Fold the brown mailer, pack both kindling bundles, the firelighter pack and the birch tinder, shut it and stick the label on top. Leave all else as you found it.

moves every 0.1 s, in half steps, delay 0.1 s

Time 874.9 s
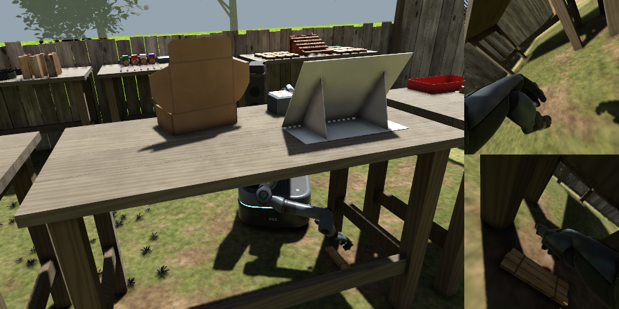C523 R632793602498600507596500528000t571590583i527583609m506586612r484579606e533722627 L642741832512599492419515557030t517476623i526430624m506430624r485430621e542710811

Rt443415528i501516506m500516509r498520512
Rt447441511i500503502m500509504r499516506
Rt470469498i500501500m500505501
Rt487489497i500501500r500505500
Rr500504500
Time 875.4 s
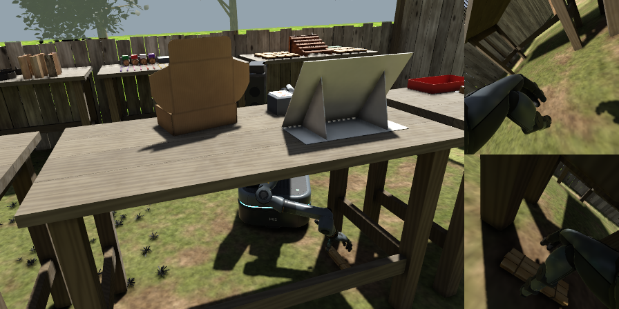C523 R632793602498600507596500528096t523491623i529605624m506605624r482603621e533722627 L642741832512599492419515557030t517476623i526430624m506430624r485430621e542710811

hold
R501502499t498501500i500498500m500497500r500497500
R502510484500502500500t499506501i499493501m500492500r501491500
R505520468t500511501i499489501m500487500r501488500
R504530469500502500500t500513501i499486500m500487500r501488500
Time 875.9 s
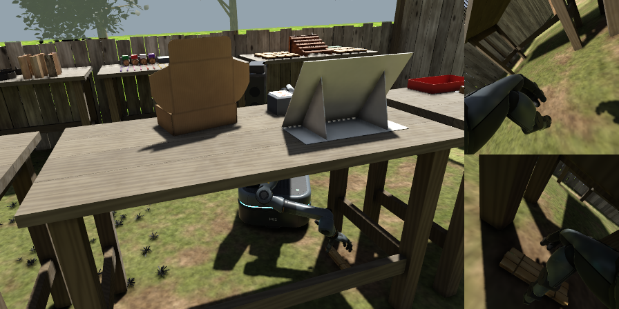C523 R632794600498600507596500528096t517490622i529603624m506603624r482603621e534722627 L642741832512599492419515557030t517476623i526430624m506430624r485430621e542710811

R502538482t500514500i499487500m500487500r501488500
R500540492t500507501i500497501m500498501r501493500
R501534499t500502500i500498500m500499500r500499500
R500522500t500504500i500498500m500499500r500498500
Rt500513500i499492500m500495500
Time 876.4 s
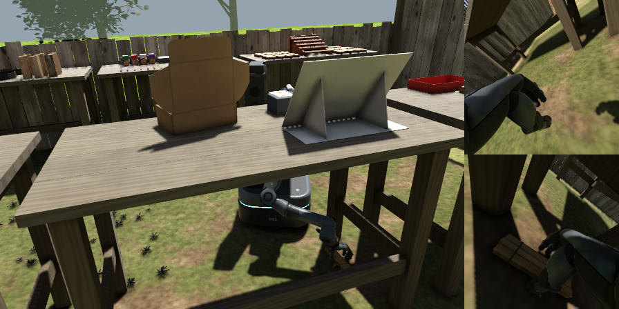C523 R633804596498600507596500527068t517505624i527589625m506590625r484588621e540724626 L642741832512599492419515557030t517476623i526430624m506430624r485430621e542710811

Rt500501500i500499500m500499500r500499500
Rt500502500i500498500m500498500r500496500
Rt500508499i500494499m500496499r501492500
Rt500503500i500496500m500496500r500496500
Rt500506500i499493500m500492500r501494500
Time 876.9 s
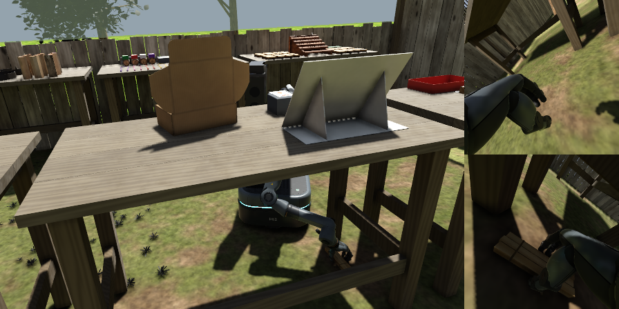C523 R633805596498600507596500527055t517512624i527583625m506586624r484583621e540724626 L642741832512599492419515557030t517476623i526430624m506430624r485430621e542710811

Rt500497500i499490500m500488500r501491500
Ri499493500m500488500r501490500
Rt500507499i500499500m500502500r500498500
Rt501520497i500497499m500504499r500501500
Rt502529494i500493498m500502499r500503500
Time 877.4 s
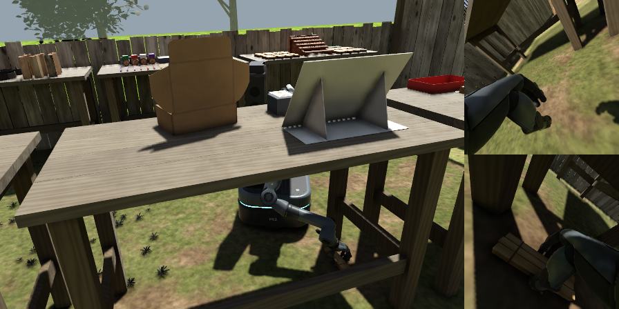C523 R633805596498600507596500527046t517512624i526574625m506574625r485573621e540724626 L642741832512599492419515557030t517476623i526430624m506430624r485430621e542710811

Rt502524495i499489498m500497499r500497499
Rt501523495i499485497m500492499r500496499
hold
hold
R500488500i499485498
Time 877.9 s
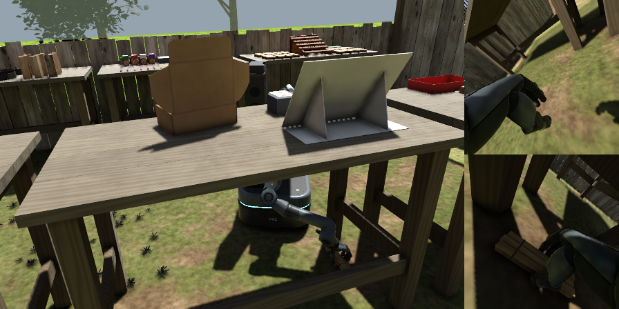C523 R633805596498600507596500527043t517518623i526578624m506578624r485577621e540724626 L642741832512599492419514557030t517476623i526430624m506430624r485430621e542710811

R500476500
R500462500
R499452501
R489444502
R476442506501498499500
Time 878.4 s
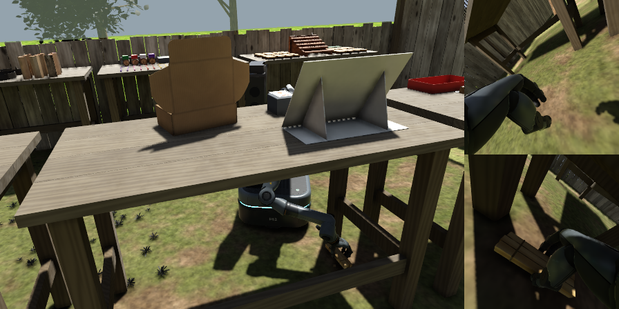C523 R633797596498600507596500527043t517518623i526577625m506578624r485577621e537722625 L642741832512599492419514557030t517476623i526430624m506430624r485430621e542710811

R464440520502492496500
R455440537502488496500
R453446550503486494500
R454454557503484494500
R460464551504484496500
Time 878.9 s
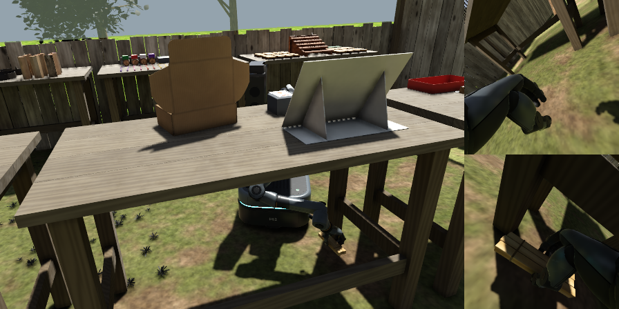C523 R623781604501600507594496534043t517518623i526577625m506578624r485577621e522714628 L642741832512599492419515557030t517476623i526430624m506430624r485430621e542710811

R468470541503488497500
R481482523501494499500
hold
hold
hold
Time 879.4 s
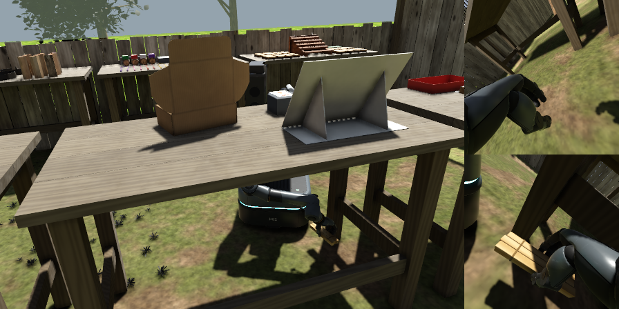C523 R616775613503600509590493542043t517518623i526577625m506578624r485577621e515709632 L642741832512599492419514557030t517476623i526430624m506430624r485430621e542710811

hold
B496500502
B489500505
B481500509
Rt503523495 B473500513
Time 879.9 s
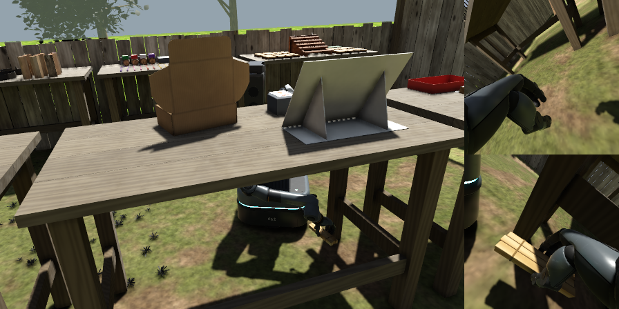C523 R613775613503600509590493543043t517518623i526577625m506578624r485577621e513709632 L638741833512599492419514556030t517476623i526430624m506430624r485430621e539710812

B466499517
B459499520
B453499521
R501500501 B447499522
B443499526
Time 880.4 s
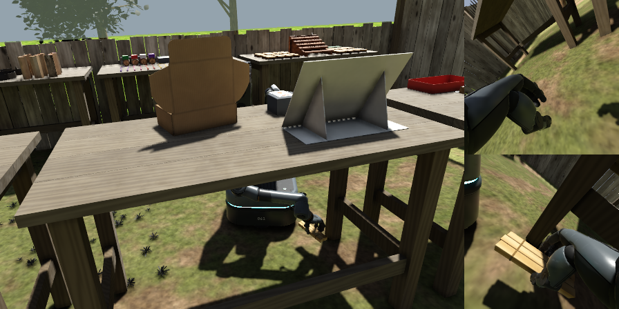C523 R599775620502600509587493549043t517518623i526577625m506577624r485577621e499709632 L609741841512599493415514550030t517476623i526430624m506430624r485430621e514710813

B439498528
L499500501 B434498530
R500498500501498499500 B431498530
B430498530
R500500500500500500500 B430498531
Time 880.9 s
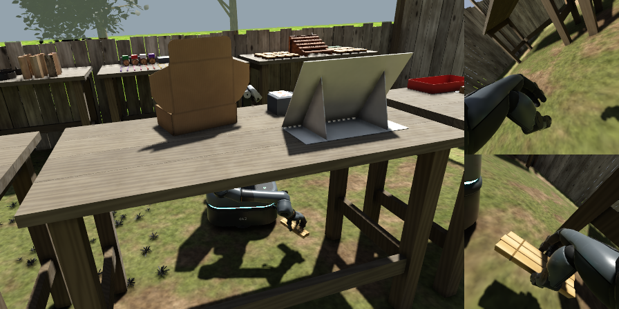C523 R575775630502599510581493559043t517518623i526577625m506577624r485577621e475709630 L560741850513599494410515541030t517476623i526430624m506430624r485430621e470710811

B429498531
B430498531
B432498530
B434498529
B438498527
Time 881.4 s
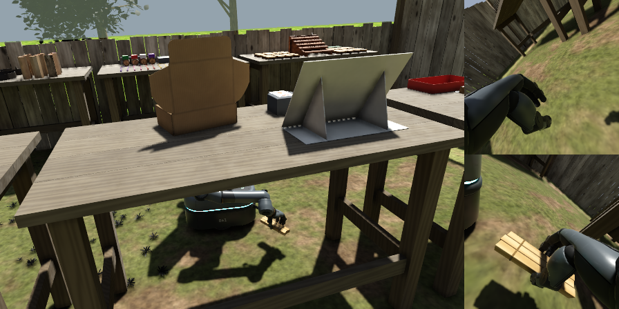C523 R548775636500599510573493568043t517518623i526577625m506577624r485577621e448709625 L507741854514599496406515530030t517476623i526430624m506430624r485430621e421710804

B442498525
B448499523
B454499519
L501500499 B460499517
R499498499 B466499515
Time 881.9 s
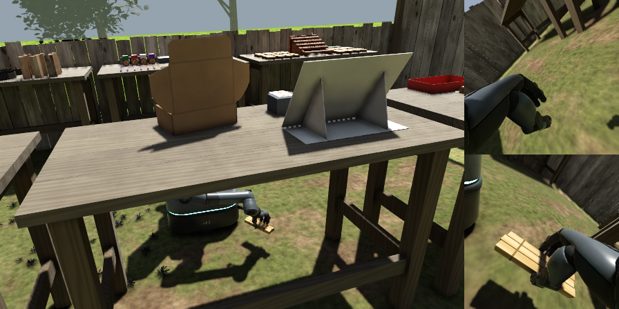C523 R527775639499599510567493574043t517518623i526577625m506577624r485577621e428709618 L466741852514599497403515521030t517476623i526430624m506430624r485430621e384710794

B474499511
R500500500 B481499507
B489500504
hold
B500500497
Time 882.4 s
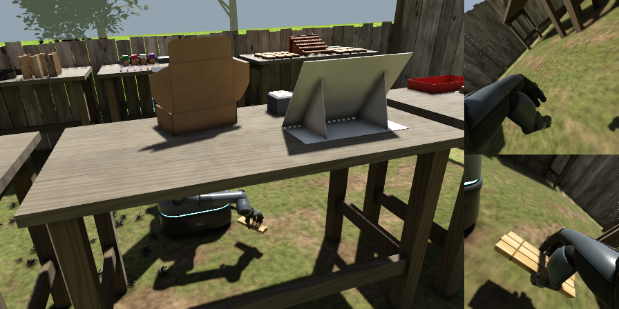C523 R518775639499599510564493576043t517518623i526577625m506577624r485577621e419709615 L451741850514599498403515518030t517476623i526430624m506430624r485430621e368710789

B500500491
Rt501523495 B500500483
B500500476
R499500499 L503500500 B500500470
B500500465
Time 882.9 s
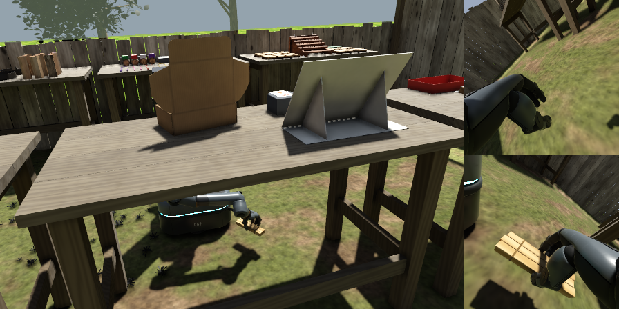C523 R514775634500599510568493573043t517518623i526577625m506577624r485577621e414709615 L459741848514599497404515523030t517476623i526430624m506430624r485430621e371710792

B500500459
B500500453
B500500448
L501500499 B500500443
B500500439
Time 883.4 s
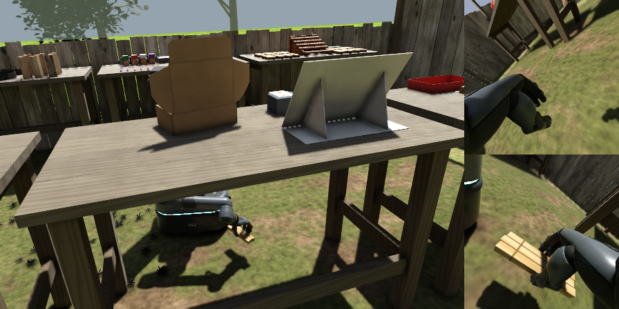C523 R499775620501599510580493560043t517518623i526577625m506577624r485577621e398709618 L482741840513599494409515540030t517476623i526430624m506430624r485430621e385710799

B500500435
R499498499 B500500431
R499498499500502500500 B500500426
B500500423
R500500500 B500500420
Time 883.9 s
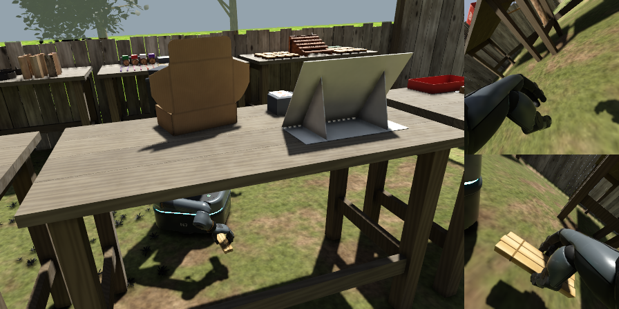C523 R472775603504599509593493536043t517518623i526577625m506577624r485577621e375709627 L513741820511599491423514562030t517476623i526430624m506430624r485430621e408710806

B500499418
B500499416
L501500499 B500499416
B499499416
B499499414
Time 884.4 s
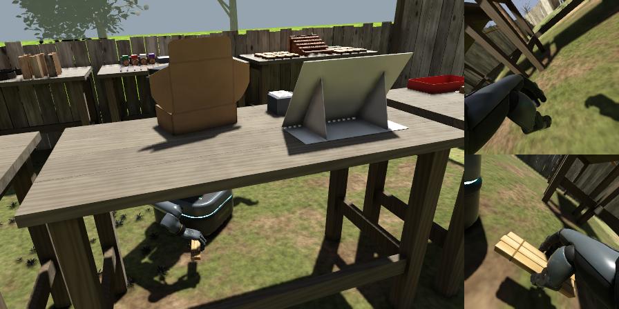C523 R436775594507599508600493506043t517518623i526577625m506577624r485577621e351709646 L541741788508599488445514582030t517476623i526430624m506430624r485430621e437710806

B500499413
B500499415
B500499417
B500499418
B500499420
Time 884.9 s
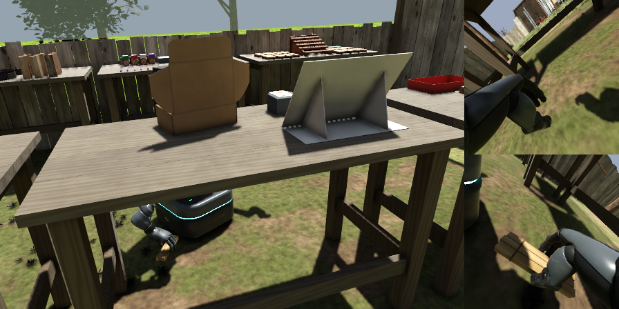C523 R398775596509599505596493474043t517518623i526577625m506577624r485577621e334709672 L559741746504599486474514595030t517476623i526430624m506430624r485430621e466710797

B499499423
B499499427
B499499429
L501500501 B500499433
B500499437
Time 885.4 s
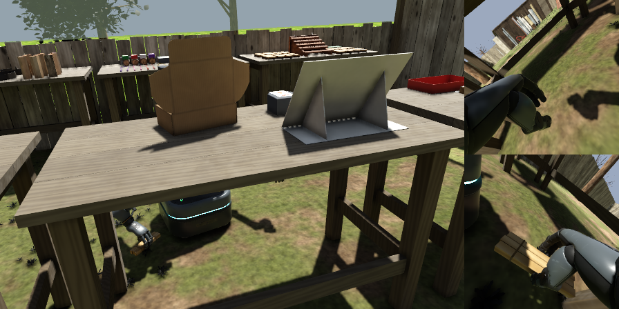C523 R366775608510599502585493448043t517518623i526577625m506577624r485577621e326709700 L563741707500599486502514599030t517476623i526430624m506430624r485430621e488710782

B499499443
L499500501 B499499449
B499499454
R501500499 B500499458
B499499464
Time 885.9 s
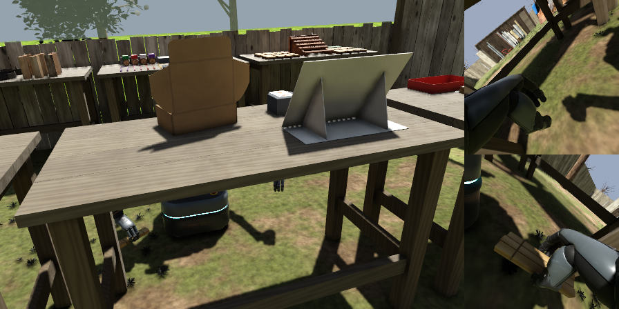C523 R346775621510599500573493432043t517518623i526577625m506577624r485577621e325709720 L559741680497599486521514597030t517476623i526430624m506430624r485430621e501710766

L501500501 B499499470
B499499477
B500499483
R501500499500498500500 L500500503 B500499490
B500499496
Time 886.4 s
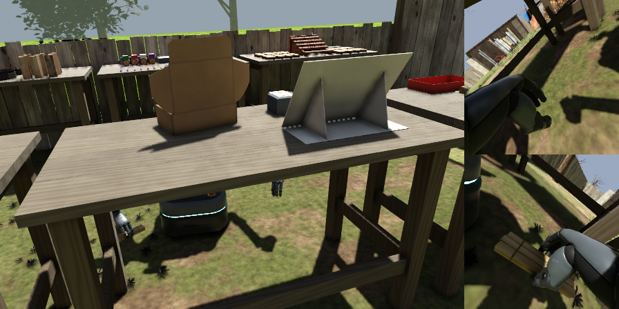C523 R338775629510599499566493426043t517518623i526577625m506577624r485577621e327709731 L555741667496599486531514594030t517476623i526430624m506430624r485430621e506710758

hold
hold
R500498500 L500498500 B500500500
R500494500 L500494500
R500488500e500488500 L500488500e500488500
R500480500e500478500 L500482500e500478500
